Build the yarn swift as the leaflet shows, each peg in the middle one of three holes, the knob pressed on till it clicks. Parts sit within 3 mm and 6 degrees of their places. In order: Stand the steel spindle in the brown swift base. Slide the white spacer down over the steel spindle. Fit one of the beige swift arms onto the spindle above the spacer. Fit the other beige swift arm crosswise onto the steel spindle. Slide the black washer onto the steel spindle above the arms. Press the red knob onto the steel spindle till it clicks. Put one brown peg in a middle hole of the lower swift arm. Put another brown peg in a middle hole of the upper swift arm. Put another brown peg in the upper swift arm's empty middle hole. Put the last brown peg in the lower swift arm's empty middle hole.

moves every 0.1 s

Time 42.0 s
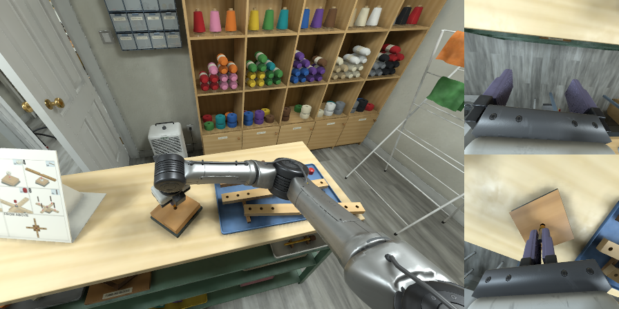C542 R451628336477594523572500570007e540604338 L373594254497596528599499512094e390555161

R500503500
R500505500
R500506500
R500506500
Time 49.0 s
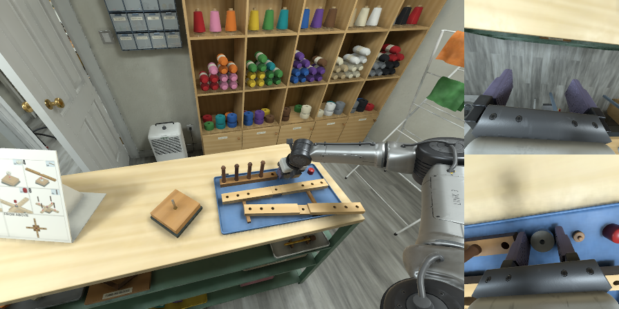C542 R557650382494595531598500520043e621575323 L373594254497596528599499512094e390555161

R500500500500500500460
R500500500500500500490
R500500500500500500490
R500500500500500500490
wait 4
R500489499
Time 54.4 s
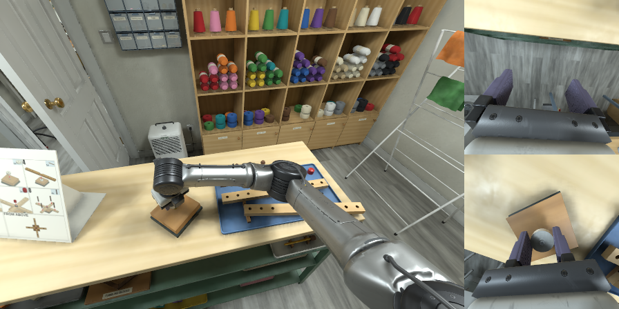C542 R449634338478595523572500569039e539606337 L373594254497596528599499512094e390555161

R500505500
R500506500
R500506500
R500505500
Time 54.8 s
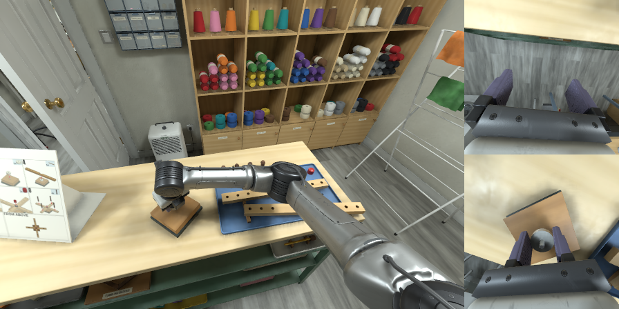C542 R449636338478595523572500569039e539607337 L373594254497596528599499512094e390555161

R500504500
R500505500
R500505500
R500505500
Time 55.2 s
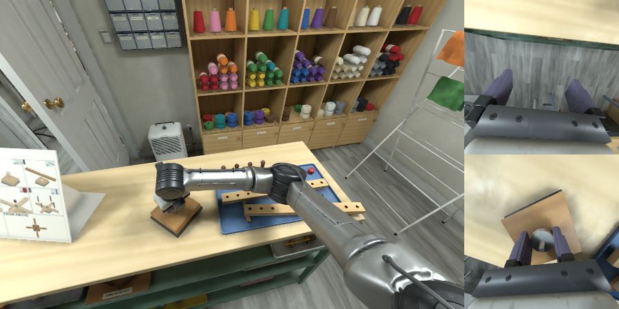C542 R449639338478595523572500569039e540608336 L373594254497596528599499512094e390555161

R500505500
R500505500
R500504500
R500502500
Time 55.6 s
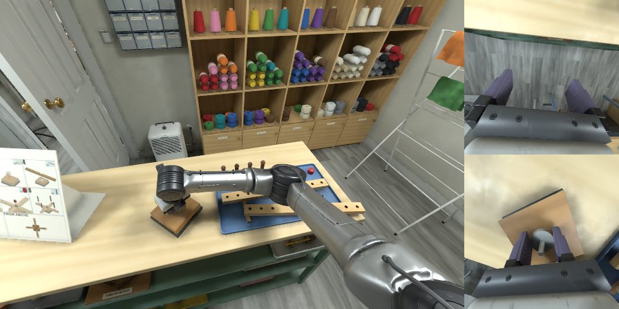C542 R449641338478595523572500569039e540609336 L373594254497596528599499512094e390555161

hold
R500500500
hold
hold
R500500500500500500514
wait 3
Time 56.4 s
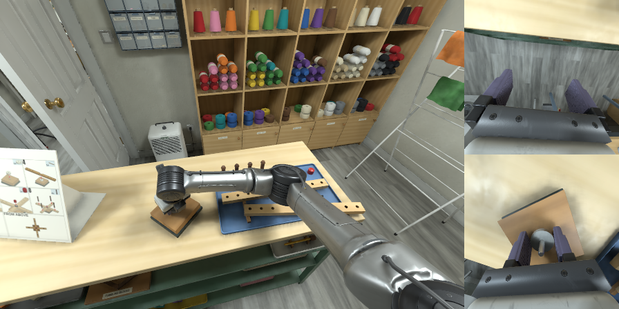C542 R449641338478595523572500569046e540609336 L373594254497596528599499512094e390555161

hold
hold
hold
hold
R501486500500501500500
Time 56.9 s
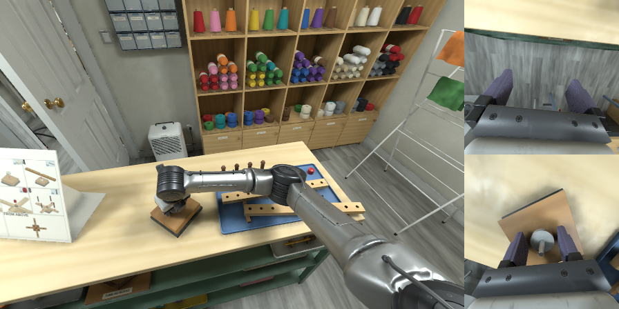C542 R449640338478595523572500569053e540609336 L373594254497596528599499512094e390555161

R504472500499504500500
R514464501499513500500
R526463502499521500500
R539470501499527500500e521485509
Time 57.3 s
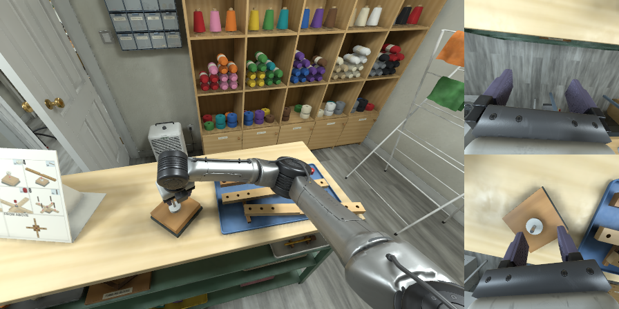C542 R458625338483595526586501551053e542604339 L373594254497596528599499512094e390555161

R547479501499530500500e531477512
R550488501499532500500e536472512
R550494501498533500500e538471510
R549499500498533500500e537472507
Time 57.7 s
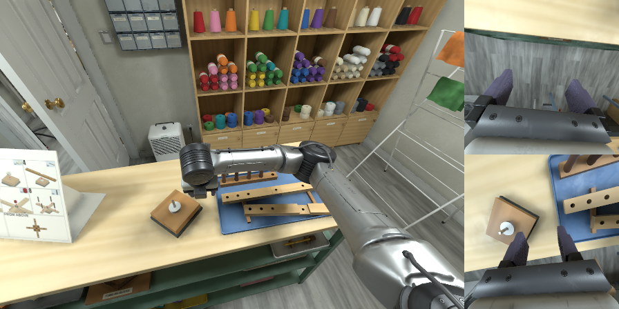C542 R476620339494595529599502511053e557593343 L373594254497596528599499512094e390555161

R548502500498533500500e537478504
R547504500498533500500e536483501
R546505499498533500500e534489498
R545507499498533500500e534495496
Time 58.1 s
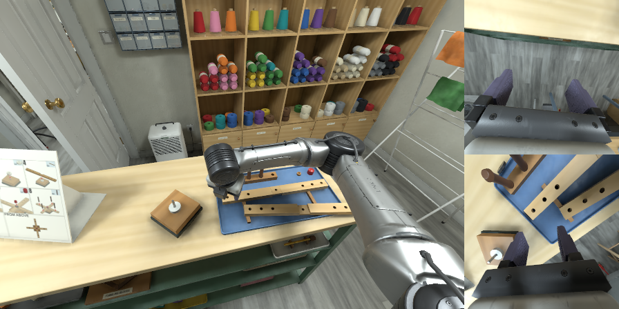C542 R497622338508596527592503462053e573586344 L373595254497596528599499512094e390555161

R545508499498533500500e535499494
R546509499498533500500e538498492
R546510499498533500500
R547511499499532500500
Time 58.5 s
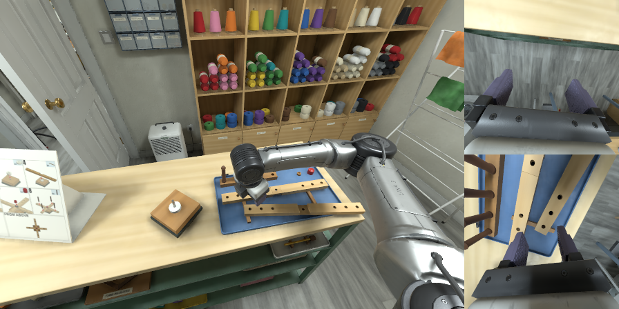C542 R520626338520597516557502418053e590584340 L373594254497596528599499512094e390555161

R548513499499532500500
R549515499498531500500
R549516499498529500500
R543517499499524500500
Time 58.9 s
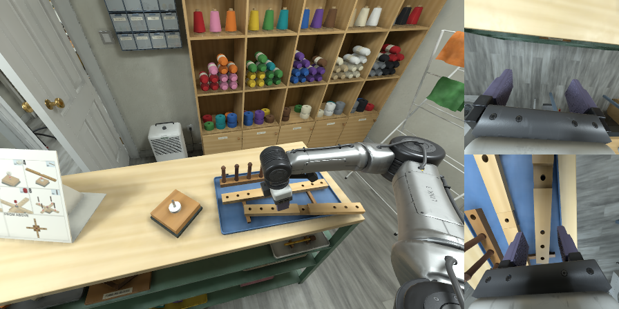C542 R541633337524597504515500401053e609581332 L373594254498596528599499512094e390555161

R535516499500518500500
R521514499500510500500
R508512500
R501508501
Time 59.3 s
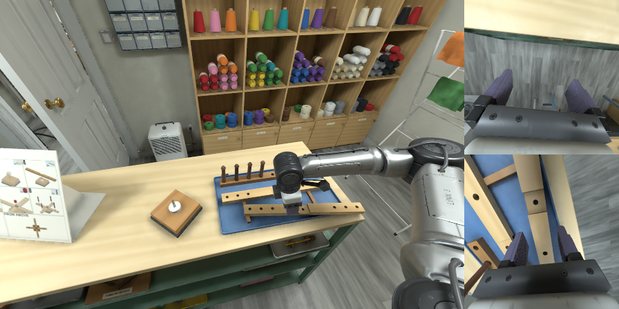C542 R549639337524597500502500400053e617578326 L373594254497596528599499512094e390555161

R500504500
hold
hold
hold
R503509502
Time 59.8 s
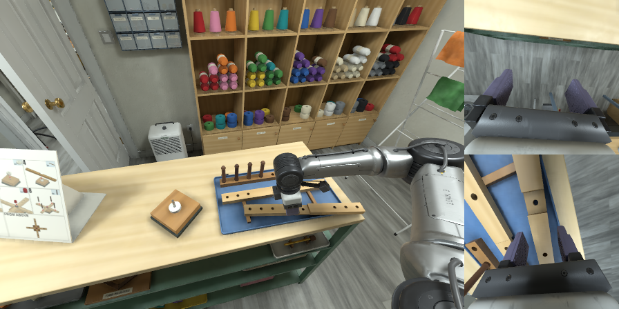C542 R549639337524597501502500400053e617578326 L373594254497596528599499512094e390555161

R507517502
R507518501500501499500
R505515501
R502509501
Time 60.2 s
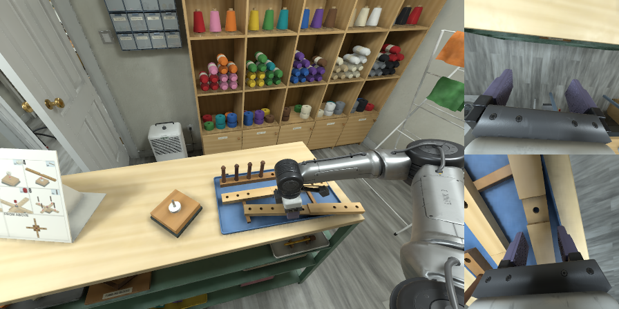C542 R552646338525597500502500400053e618579326 L373594254497596528599499512094e390555161

R501504500
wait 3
R500500500500500500460
R500500500500500500460
R500500500500500500460
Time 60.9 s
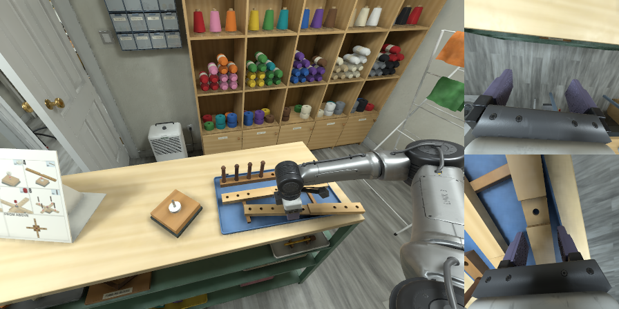C542 R552648338525597500502500400053e618579326 L373594254497596528599499512094e390555161

hold
hold
R500500500500500500460
R500500500500500500464
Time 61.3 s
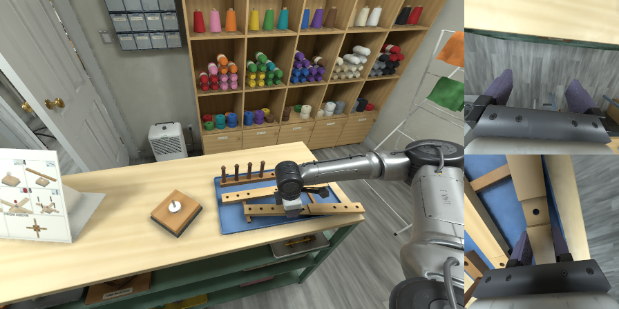C542 R552648338525597500502500400036e618579326 L373594254497596528599499512094e390555161

hold
hold
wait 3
R499490500500499500500
R495480500
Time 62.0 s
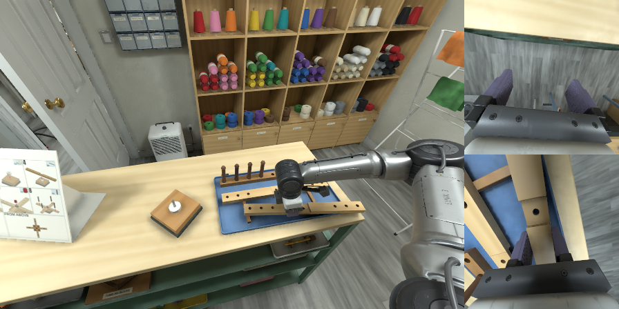C542 R552645338525597501503500400035e618578326 L373594254497596528599499512094e390555161

R484476499500497500500
R470476498500493500500
R459477496500490500500
R454476495500489500500
